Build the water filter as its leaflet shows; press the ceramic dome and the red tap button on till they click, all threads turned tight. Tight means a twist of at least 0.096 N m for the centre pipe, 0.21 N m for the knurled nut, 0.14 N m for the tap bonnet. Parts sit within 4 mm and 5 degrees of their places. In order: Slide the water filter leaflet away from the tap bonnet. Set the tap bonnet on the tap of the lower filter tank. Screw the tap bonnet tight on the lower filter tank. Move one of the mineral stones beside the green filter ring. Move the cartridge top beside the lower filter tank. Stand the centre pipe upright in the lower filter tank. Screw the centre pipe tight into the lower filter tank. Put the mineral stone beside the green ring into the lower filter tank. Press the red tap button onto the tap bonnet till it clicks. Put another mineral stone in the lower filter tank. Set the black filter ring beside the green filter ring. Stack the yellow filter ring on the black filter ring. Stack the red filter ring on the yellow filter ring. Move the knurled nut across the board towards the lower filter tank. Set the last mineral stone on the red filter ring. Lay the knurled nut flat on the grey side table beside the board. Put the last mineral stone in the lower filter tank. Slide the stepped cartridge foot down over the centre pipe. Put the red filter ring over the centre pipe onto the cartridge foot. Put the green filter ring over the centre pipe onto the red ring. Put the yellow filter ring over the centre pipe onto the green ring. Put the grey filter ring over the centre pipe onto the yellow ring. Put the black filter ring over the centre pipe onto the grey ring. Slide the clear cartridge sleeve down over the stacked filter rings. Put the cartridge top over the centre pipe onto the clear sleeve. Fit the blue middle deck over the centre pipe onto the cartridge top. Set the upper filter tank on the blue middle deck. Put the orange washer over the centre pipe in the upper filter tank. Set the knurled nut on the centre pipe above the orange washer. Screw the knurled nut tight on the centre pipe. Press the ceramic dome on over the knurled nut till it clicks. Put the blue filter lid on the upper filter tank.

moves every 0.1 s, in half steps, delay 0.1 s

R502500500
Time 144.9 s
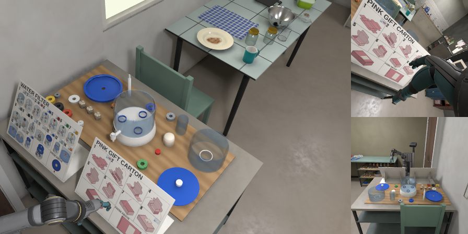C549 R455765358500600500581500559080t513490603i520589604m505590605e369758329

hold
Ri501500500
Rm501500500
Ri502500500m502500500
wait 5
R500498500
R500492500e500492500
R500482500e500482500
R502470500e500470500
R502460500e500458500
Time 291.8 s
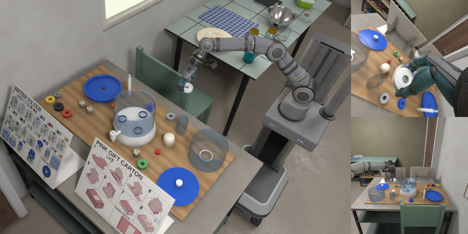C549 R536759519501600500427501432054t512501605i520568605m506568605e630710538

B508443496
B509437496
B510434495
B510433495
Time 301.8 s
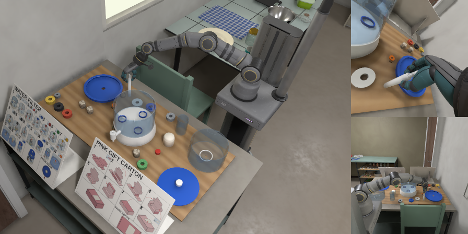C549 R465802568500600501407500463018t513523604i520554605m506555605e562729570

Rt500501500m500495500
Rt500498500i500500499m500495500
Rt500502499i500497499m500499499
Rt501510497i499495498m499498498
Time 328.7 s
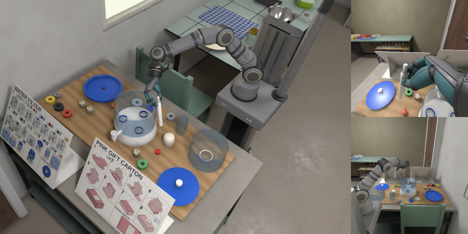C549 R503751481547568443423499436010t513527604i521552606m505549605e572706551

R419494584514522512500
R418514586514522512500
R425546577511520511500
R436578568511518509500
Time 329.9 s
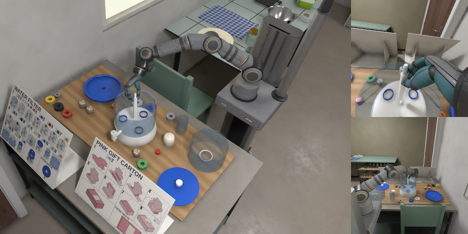C549 R477776508524581446411497455010t513527604i520552606m506549605e563720556

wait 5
R502500498
hold
hold
hold
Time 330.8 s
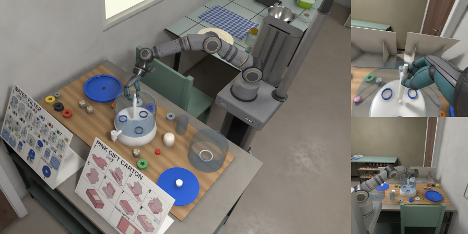C549 R477777509524581446411497455010t513527604i520552606m506549605e563721557

R504508502502500500500
R506516501504500500500
R506524503506500499500
R504524502
R504518502
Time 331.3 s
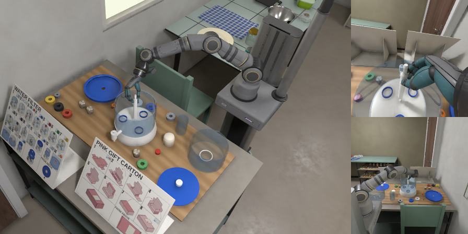C549 R477779509524581447411497455010t513527604i520552606m506549605e563721557

R502510500502500500500
R502504500
hold
hold
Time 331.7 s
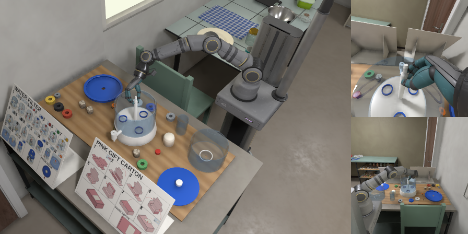C549 R478782509524582448411498455010t513527604i520552606m506549605e563721557

hold
R500500498
R498504498
R498508498
R500512498
R500514500
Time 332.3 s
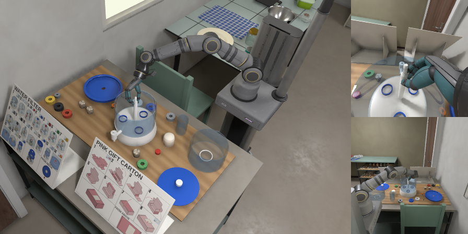C549 R478783509524582449411498455010t513527604i520552606m506549605e562721556

R500514500
R500514500
R500512500
R500510498
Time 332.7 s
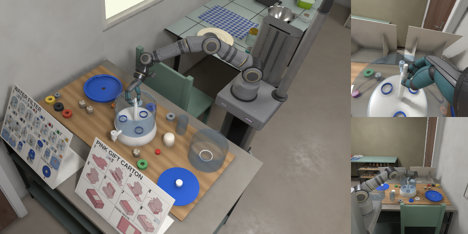C549 R478785509524582449411498455010t513527604i520552606m506549605e562722557

hold
Rm500498499
Rt502513495i498490496
Rt502515495i498489496m500497499
Rt502517494m499496499
Rt502513496i498492497m500497499
R500502500500498500500t501504499i499497499m500499500
Rt500499500i500501500m500501500
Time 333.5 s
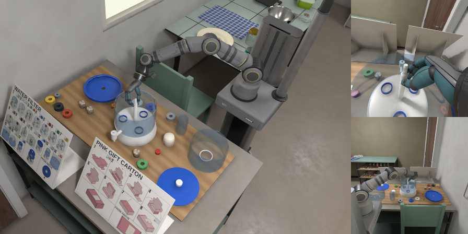C549 R478786509524582448411498455010t513527604i520551605m505548605e562723557

Rt500499500i500501500m500502500
R500502498502496502500t500498500i500502500m500503500
R502498496511482507500t500498500i500502500m500503500
R501494492524462515500t500494500i500505500m500507500
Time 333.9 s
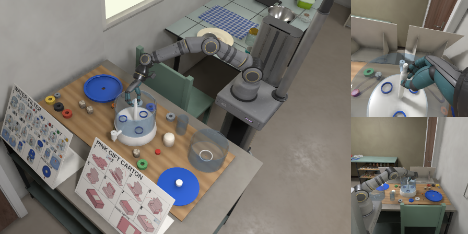C549 R478786509525582449411498454014t513525604i520553606m506550605e561723557

R503492488537438526500t500496500m500507500
R504494485545422537500
R508496485546410547500
R511496487543408553500
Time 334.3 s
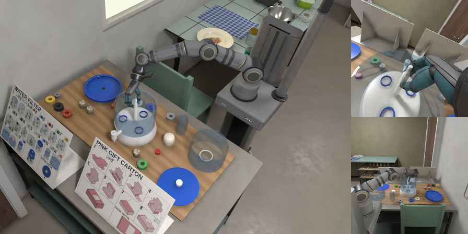C549 R478785508526592469426498432024t513521604i520558606m506557605e559728552

R509498489532416553500
R509498491523432544500
R505498495513454529500
hold
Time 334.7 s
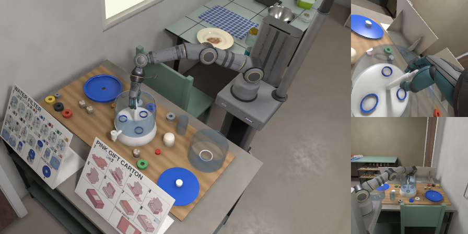C549 R479785507504600498468500405025t513521604i520558606m506558605e558730547

hold
hold
R500500500500500502500
hold
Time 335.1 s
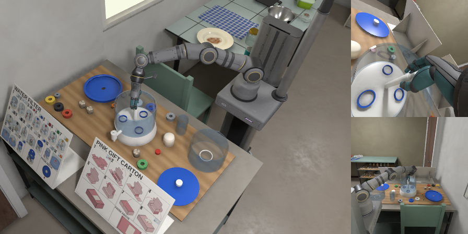C549 R479785507500600500475500403025t513521604i520558606m506558605e559729547

hold
hold
Rt500503500i500496500m500498500
Rt500505500i500494500m500495500
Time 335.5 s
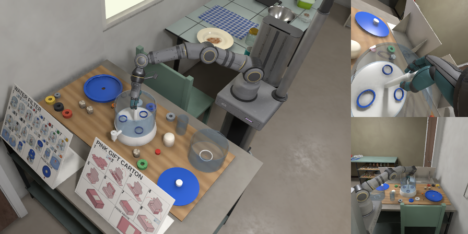C549 R479785507500600500475500403025t513521604i520558606m506558605e559729547

Ri500494500
Rt500504500i499494500m500495500
Rt500504500i499494500m500495500
Rt500499500m500495500
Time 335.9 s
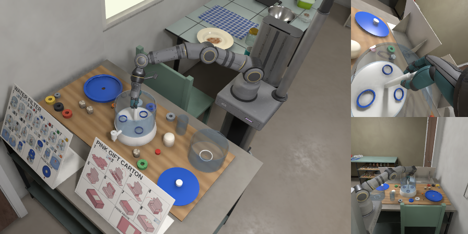C549 R479785507500600500475500403014t513525604i520551606m506552605e559729547

Rt500502500i500497499m500499500
Rt501509497i499495497m499497498
Rt501516495i499493497m499495497
Rt501517494i498492497m499494497
R500498498500504500500i498491497m500493497
R500498498500526500500t501515495
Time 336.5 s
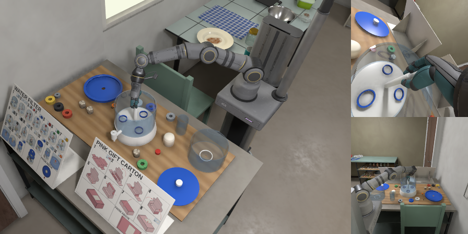C549 R479786507500600500475500403010t513527604i520550605m505551605e559729547

R500498498500552500500
R500498498500584500500
R500500498500608500500
R502500500502624500500
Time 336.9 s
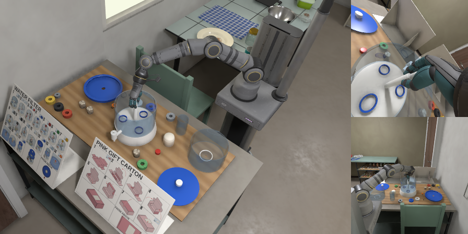C549 R479786507500600501449501414010t513527604i520549605m505550605e562721548

R502502500500632500500
R500502502500634500500
R500502502500634502500
R498500502500634502500
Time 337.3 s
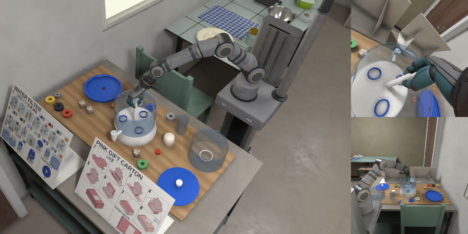C549 R479786507502600500406502466010t511527604i520549605m505551605e571709536

R498498502502634502500
R498498500502634504500
R498496500504632504500t504515495
R500498500504616504500
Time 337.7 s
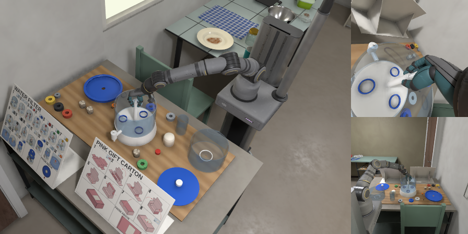C549 R479786507502600498407502536010t512527604i520549605m505550605e578715514

R500498498504596502500
R502498500504562502500
hold
R502498500502514500500
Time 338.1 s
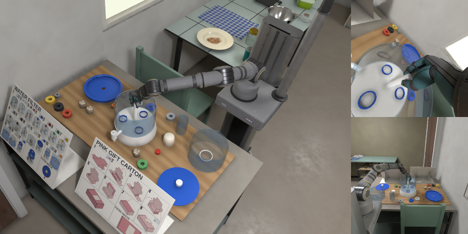C549 R478786507500600499435501576010t512527604i520549605m505550605e574729508

Rt503514496i499493498m500495498
Rt503511497i499494498m500496498
hold
Rt502508498i499495499m499496499
Rt501503499i500498499m500499499
R500500500500498500500t500499500i500501500m500501500
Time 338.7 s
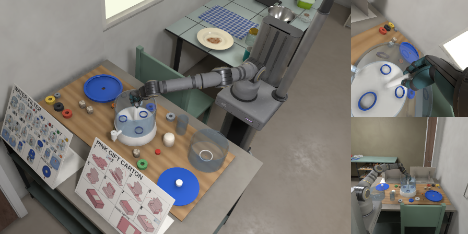C549 R479786507500600500438500578011t512526604i521550606m505551605e573731508

Rt500499500
R500500500500494500500t500498500i499502500m500502500
R500498500500474500500t500498500i500503500m500502500
R500498500500450500500t500495500i500508500m500506500
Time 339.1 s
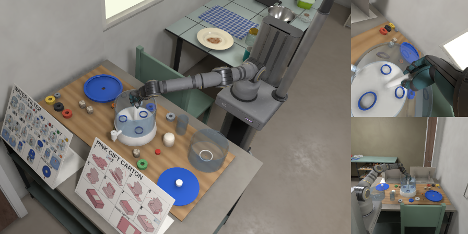C549 R479786507500600500436500577015t512524604i520552606m505553605e573731508

R500498500500418500500m500505500
R500500500500394500500t501498500i500504500
R502502500500376500500
R502502500500370500500
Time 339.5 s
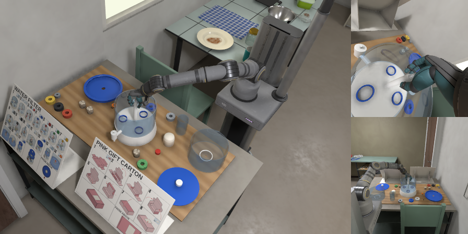C549 R478786507501600500414501551025t512520604i521558606m506558605e578721509

R502498500500366502500
R500494498498366502500
R498490496498366502500
R496486496496366504500
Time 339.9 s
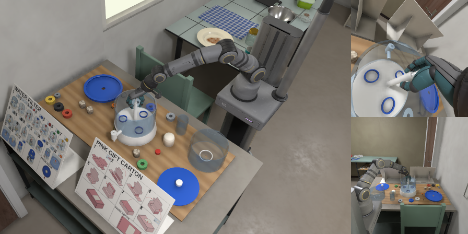C549 R479787507502600501403503474025t513521604i521558606m506558605e574709527

R496486498494366503500
R496488502494368503500
R496490504494384501500
R499496506496406500500
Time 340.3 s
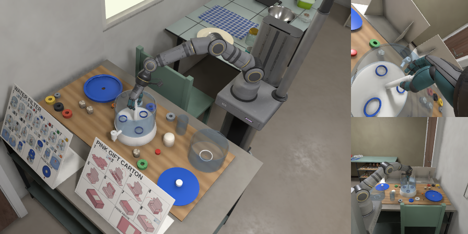C549 R479786506501600502437502423025t513521604i521558606m506558605e565715545

R501500506498438500500
hold
hold
hold
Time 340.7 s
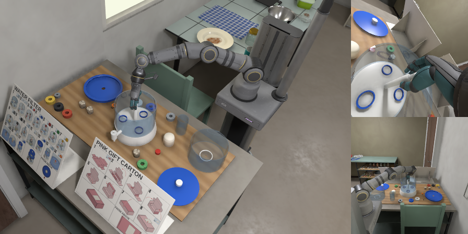C549 R479785507500600501473501404025t513521604i521558606m506558605e559728547

R500500500
hold
hold
Rt500504500i499495500m500497500
Rt500506500i499493500m500495500
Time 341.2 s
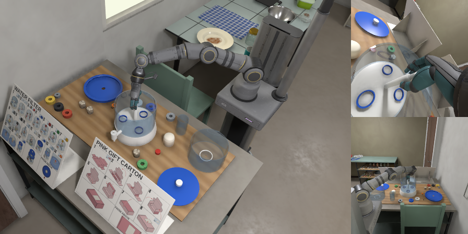C549 R479785507500600501475501403025t513521604i520558606m506558605e559729547

Ri500493500m500495500
Rt500505500i500493499m500495500
Rt500499500i500493500m500495500
Ri500497500m500495500
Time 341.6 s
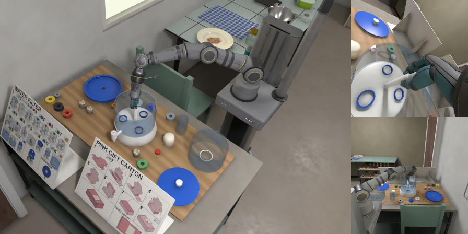C549 R479785507500600501475501403014t513525605i520550606m505552605e559729547

Ri500499500m500495500
Rt500507498i499496498m500499499
Rt501514497i499494498m500497498
Rt501515496i499493497m499496497
R500498500500504500500
R500498498500524500500
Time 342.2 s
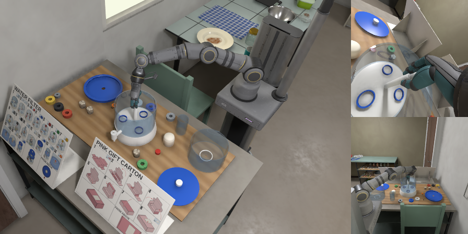C549 R479785507500600501475501403011t513526604i521548606m505550605e559729547

R498498498500552500500i498493498
R500500498500584500500
R498500500500610500500
R500502500500624500500t502515495i498492497m500495498
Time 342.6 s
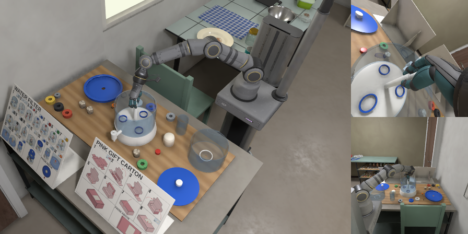C549 R479786507500600501449501414010t512525605i521548606m505549605e562721548

R498502502500632500500t503517495
R498502502500634500500t503517494i498491496m500494497
R498502502500634502500
R498500502500634502500
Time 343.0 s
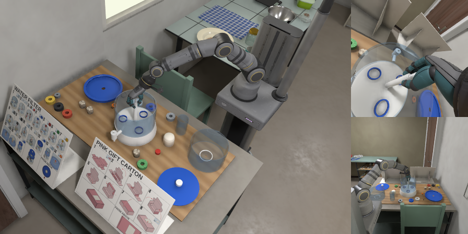C549 R479786507502600501406502466010t511526604i521547605m505550604e571709537

R496498502502634504500
R496496502502636504500
R496496502504632504500
R498496500504618504500
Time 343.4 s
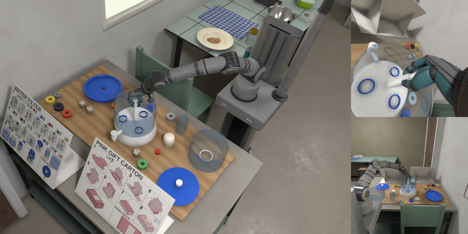C549 R478786507502600499407503536010t512526604i521547605m505549604e577715515

R500498500504596504500
R500498500504564504500t504518495m500495498
R500498502502534502500
hold
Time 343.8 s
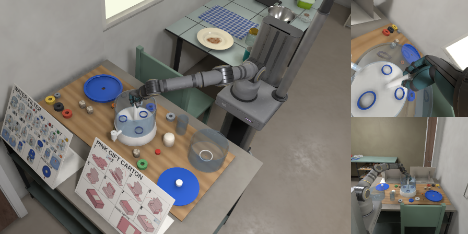C549 R478786507500600499435501576010t511526604i521547605m505549604e573729509

hold
hold
hold
Rt503509498i498496499m500497499
R500498500502498500500t499500500i500499500m500499500
